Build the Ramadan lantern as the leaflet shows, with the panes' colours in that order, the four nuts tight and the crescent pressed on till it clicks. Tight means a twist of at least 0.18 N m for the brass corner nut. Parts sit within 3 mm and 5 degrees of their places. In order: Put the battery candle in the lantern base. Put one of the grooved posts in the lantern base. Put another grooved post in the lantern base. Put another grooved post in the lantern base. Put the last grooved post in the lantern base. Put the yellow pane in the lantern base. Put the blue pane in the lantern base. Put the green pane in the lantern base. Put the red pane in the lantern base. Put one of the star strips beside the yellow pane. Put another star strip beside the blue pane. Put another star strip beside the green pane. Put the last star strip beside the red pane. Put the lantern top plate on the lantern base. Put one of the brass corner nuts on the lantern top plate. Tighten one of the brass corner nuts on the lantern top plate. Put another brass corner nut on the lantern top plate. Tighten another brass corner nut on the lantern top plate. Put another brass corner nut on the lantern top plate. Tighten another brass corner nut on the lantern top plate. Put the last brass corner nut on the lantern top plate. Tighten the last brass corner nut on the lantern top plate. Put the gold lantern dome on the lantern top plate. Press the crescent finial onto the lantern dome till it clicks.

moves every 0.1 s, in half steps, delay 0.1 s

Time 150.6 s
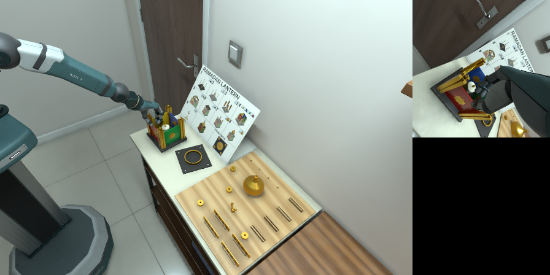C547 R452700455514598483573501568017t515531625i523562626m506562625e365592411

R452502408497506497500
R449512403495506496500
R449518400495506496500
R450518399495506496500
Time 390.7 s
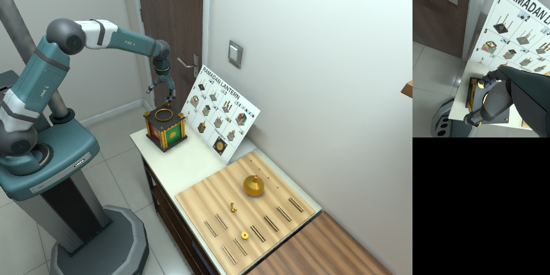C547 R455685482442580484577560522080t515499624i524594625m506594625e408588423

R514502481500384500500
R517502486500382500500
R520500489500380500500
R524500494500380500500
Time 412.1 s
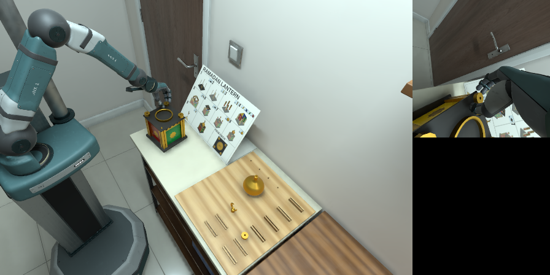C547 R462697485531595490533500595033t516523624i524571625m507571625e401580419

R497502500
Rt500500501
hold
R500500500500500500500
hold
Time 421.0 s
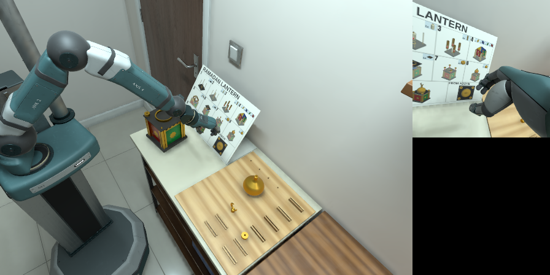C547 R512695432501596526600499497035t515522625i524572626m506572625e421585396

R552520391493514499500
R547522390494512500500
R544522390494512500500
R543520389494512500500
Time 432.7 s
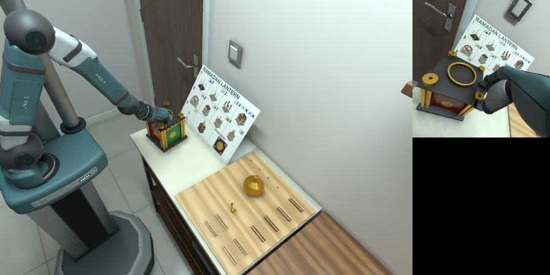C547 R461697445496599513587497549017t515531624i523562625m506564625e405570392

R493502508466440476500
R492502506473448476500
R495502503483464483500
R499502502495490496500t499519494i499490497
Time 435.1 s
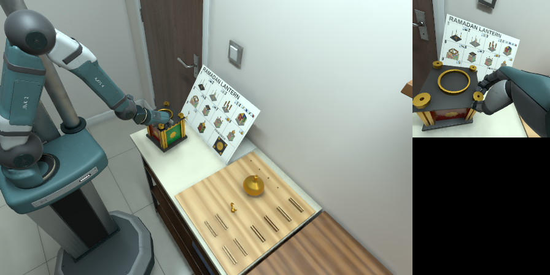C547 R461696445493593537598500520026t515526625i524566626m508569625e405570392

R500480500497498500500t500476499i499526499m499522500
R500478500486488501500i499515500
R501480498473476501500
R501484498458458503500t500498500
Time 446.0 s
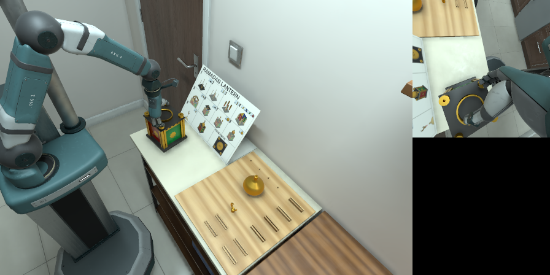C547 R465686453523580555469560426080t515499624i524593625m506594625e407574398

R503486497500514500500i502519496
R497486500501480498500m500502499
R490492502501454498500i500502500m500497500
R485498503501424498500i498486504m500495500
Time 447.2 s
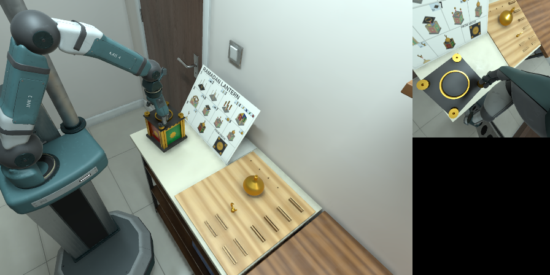C547 R455684450452580536564560452080t515499624i524594625m506594625e406572395

R494500476500384500500
R500502476500384500500
R506502478500384500500
R510500479500382500500
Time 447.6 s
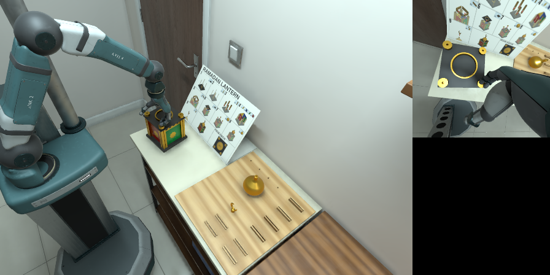C547 R453684444441580489579560514080t515499624i524594625m506594625e408573396

R511500481500382500500
R517500483500382500500
R520502489500382500500
R522502493500380500500
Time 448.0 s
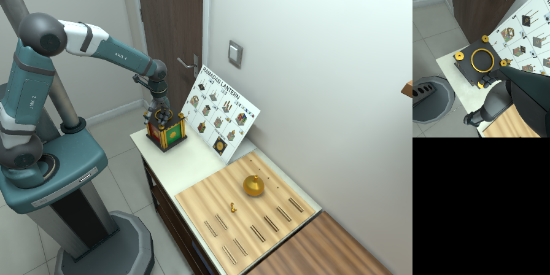C547 R457685438468580449543560568080t515499624i524594625m506594625e409574397

R524500497500380500500
R523500501500378500500
R522500506500380500500
R519500511500378500500
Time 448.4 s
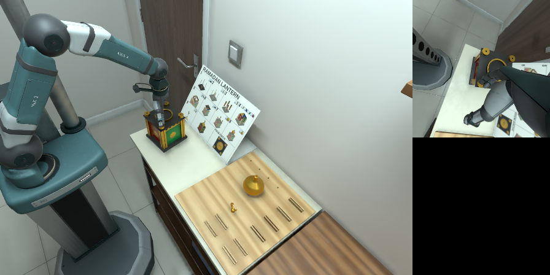C547 R464685437517580442478560577080t515499624i524594625m506594625e410575398

R518500516500378500500
R513502519500380500500
R509502523500380500500
R503500524500380500500
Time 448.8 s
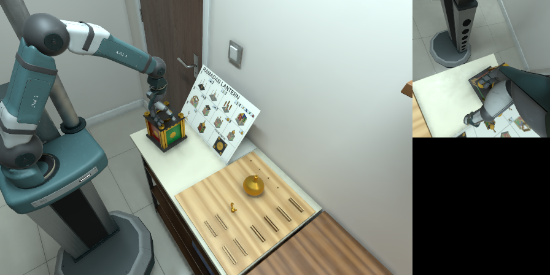C547 R469685442555580475427560533080t515499624i524594625m506594625e409575399

R499500523500382500500
R497500519500402500500
R497502513500430500500
R496512507500462500500
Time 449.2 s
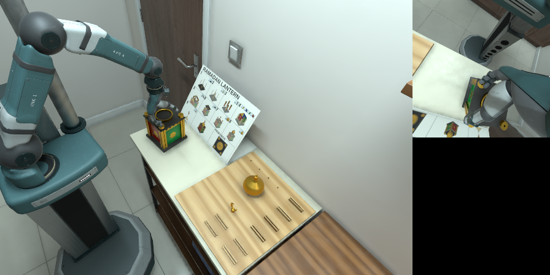C547 R469685448556580522425560471080t515499624i524594625m506594625e407574399

R497522503
R500518500500498500500
hold
Ri500505500
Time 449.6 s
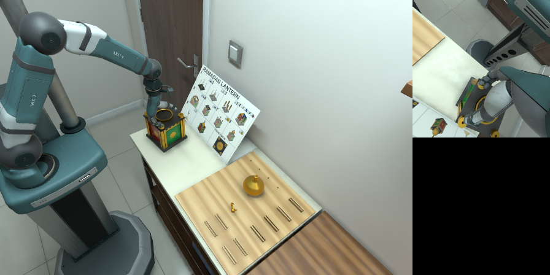C547 R468687449551580531431560459077t515499624i524590626m506592625e408575400

Rm501503500
R504512501501504498500i500506500
R507512498501524498500i500507499m501504500
R508512494503550497500i500508499m500504500
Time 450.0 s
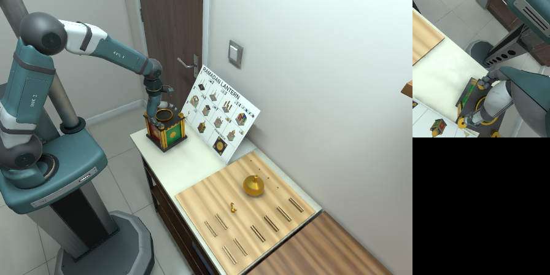C547 R468687449551581530431559459077t515499624i523590626m506592625e408575400

R509512487503582497500i501509499
R506512481503606497500i501510499
R503514479501620498500i501511499m500504501
R498514477501624498500i501512498
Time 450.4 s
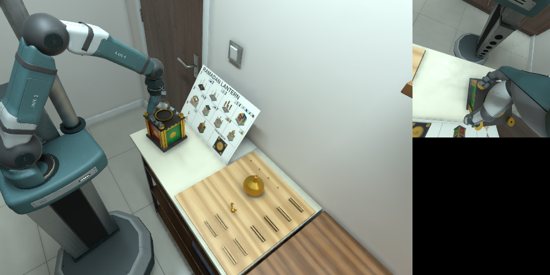C547 R469687445560580501420560497077t515499624i523589626m507593625e409576400

R493514478501624498500i501513498m500505501
R490514478501624498500
R484514481501624498500i501514498
R482514484500624500500i501515497
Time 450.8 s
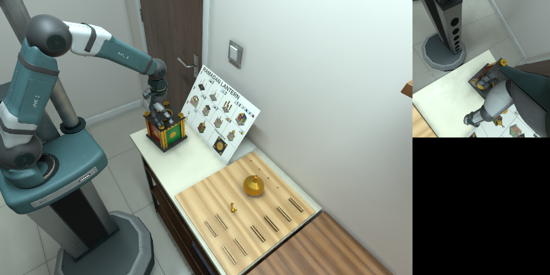C547 R466687440541580455446560559077t515499624i523590626m507593625e410576400

R479514490500624500500
R478516494500624500500i501515497
R477516502499622502500i501516497m499505501
R479514506499622502500
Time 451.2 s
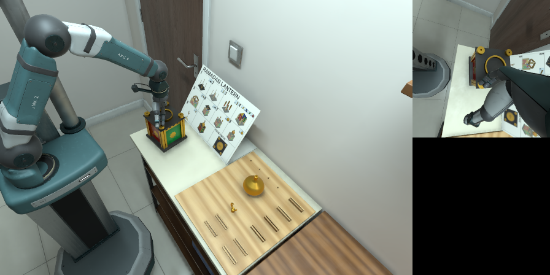C547 R460687438494580441509560580078t515499624i524591626m507594625e410575399

R481514510497622503500i501517496
R483514514497622503500
R487516518499622504500i502517496
R491514519497620503500i502517496
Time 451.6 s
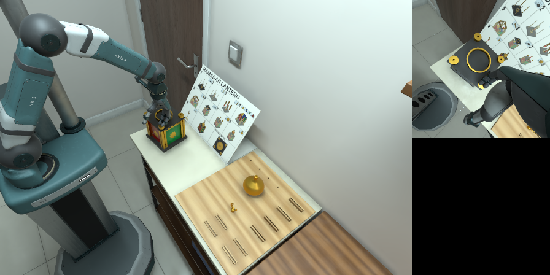C547 R455687441452581466566559547079t515499624i523592625m506593626e409574397

R496514520499620504500i502518496m500506500
R500514521499618504500
R506514521499618504500
R510516519499618504500i502518496m500506500
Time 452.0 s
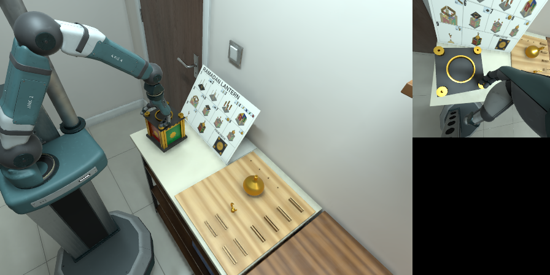C547 R453687447442581513579559485079t515499624i524592625m506593625e407573396

R514516517499616504500
R517516514499618504500
R521516510499618504500i502519496m500506500
R522516506497616503500m500506500
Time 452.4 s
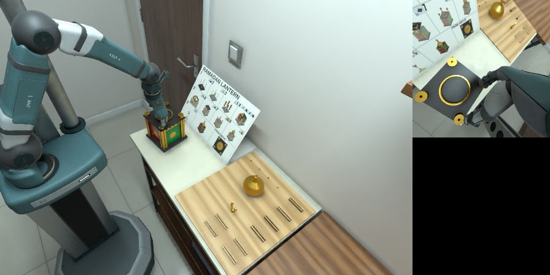C547 R457687452469580552543560433079t515499624i524593625m506594625e406572396

R523516501499616502500
R521516497499614502500
R518518494500596500500i502520495
R512514495500572500500
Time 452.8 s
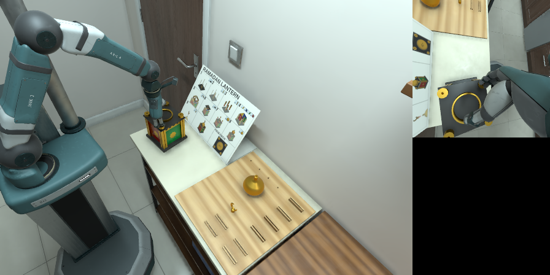C547 R463686453515580558481560423080t515499624i524593626m506595625e407573398

R507500495500540500500
R501488496500514500500
R496488499501482498500i502516495m500500499
R490494502501454498500i500502499m500496500
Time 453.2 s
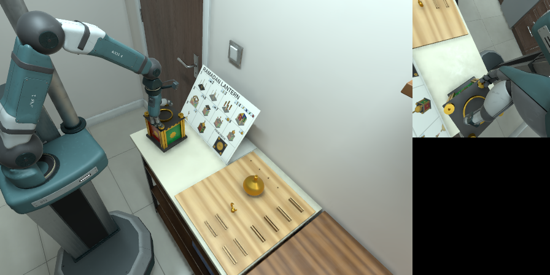C547 R466685452532580550457559432088t515499624i525605624m506599625e407573398

R485498505501422498500i499487503m500495500
R482500506500400500500i498484504
R479500500500388500500i499488502
R478500494500386500500i499494501
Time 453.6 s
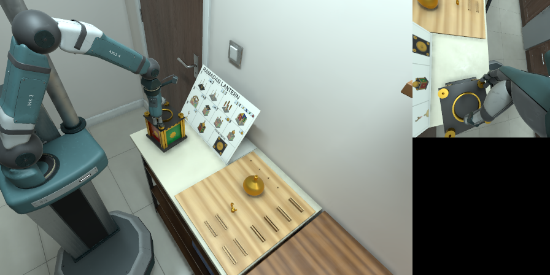C547 R462684453504580560494560420083t515499624i524600624m506594625e406572397

R478500492500386500500
R479500487500386500500
R482502484500386500500
R487502481500386500500
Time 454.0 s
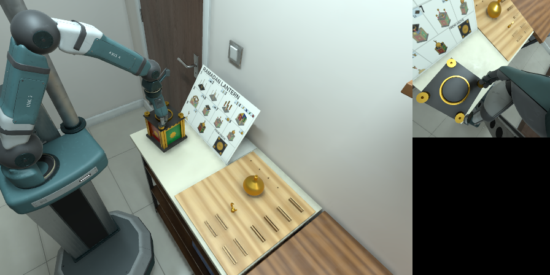C547 R456684451460580545553560440080t515499624i523594625m506594625e406572396

R491500479500386500500
R496500478500384500500
R500500476500384500500
R504502477500382500500
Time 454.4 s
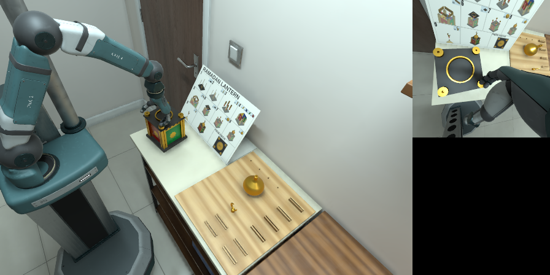C547 R453685446440580502580560497080t515499624i523594625m506594625e407573396

R510502479500382500500
R514502481500382500500
R517500483500382500500
R519500487500382500500
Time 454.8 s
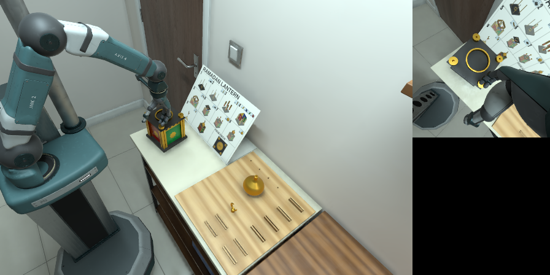C547 R456685440458580457555560557080t515499624i523594625m506594625e409574397

R521500491500380500500
R524500497500380500500
R524500502500380500500
R522502508500380500500
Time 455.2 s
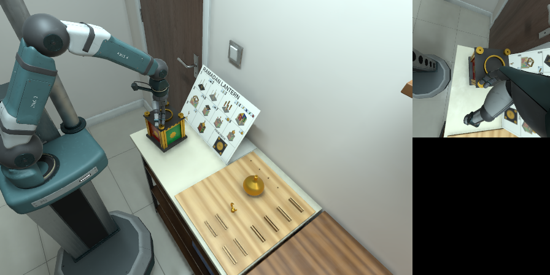C547 R462685437505580440494560580080t515499624i523594625m506594625e410575398

R519502511500378500500
R517500514500378500500
R513500519500378500500
R509500523500380500500
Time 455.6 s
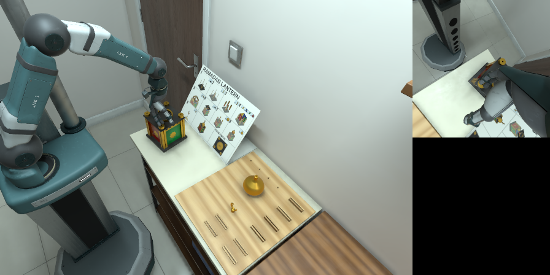C547 R468685440548580464436560548080t515499624i523594625m506594625e409575399

R503500524500380500500
R500500521500384500500
R497500519500404500500
R497502513500430500500
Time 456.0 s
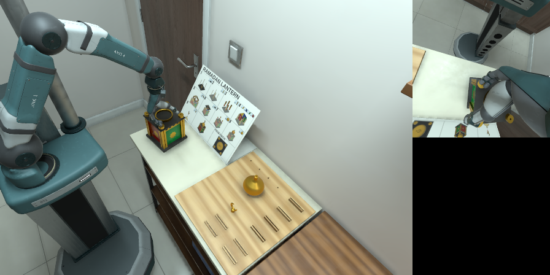C547 R469685447559580512422560484080t515499624i523594625m506594625e408574399

R496514507500462500500
R499522502500486500500
R500518500
R502514501
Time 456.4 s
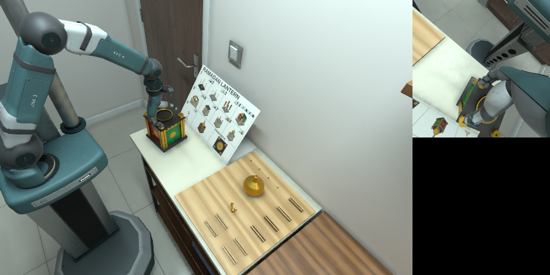C547 R468687449552580531431560459078t515499624i523591625m506593625e408574399

Ri501505500
Ri501506500m500503500
R504510501501504498500i501507499m500504500
R507512498503524497500i501508499
